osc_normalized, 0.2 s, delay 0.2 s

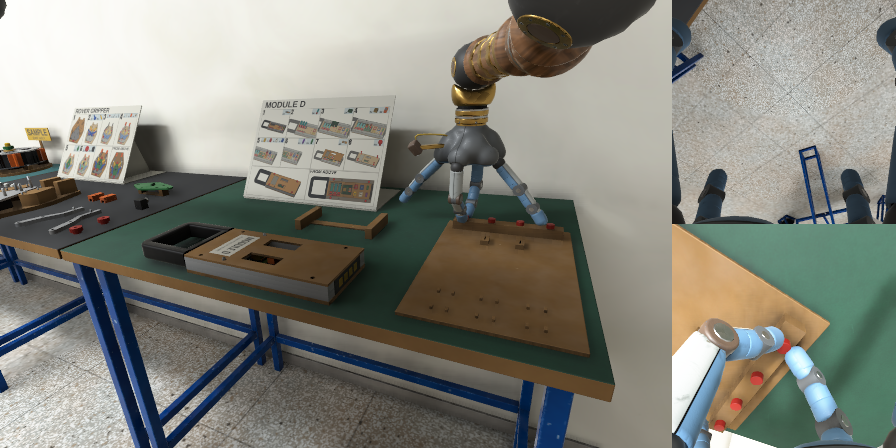R 757 -382 32, 0 0 -100, 97 -23 0, 9, tips 0 -14 177, 141 0 162, 1 15 178, -140 0 162. L 249 868 216, 0 0 -100, 0 -100 0, 195, tips 0 110 179, 110 0 179, 0 -110 179, -110 0 179. Base. Camera -25 -467 306, 84 41 -35, 42 -91 -6

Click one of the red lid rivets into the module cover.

[0.001, -0.001, 0.011, 0.000, 0.000, 0.000, 1.00, 0.000, 0.016, -0.009, -0.029, 0.000, 0.015, 0.000, -0.013, -0.013, 0.022, 0.000, 0.018, 0.000, 0.000, 0.000, 0.000, 0.000, 0.000, -1.00, 0.000, 0.000, 0.000, 0.000, 0.000, 0.000, 0.000, 0.000, 0.000, 0.000, 0.000, 0.000, 0.000, 0.000, 0.000]
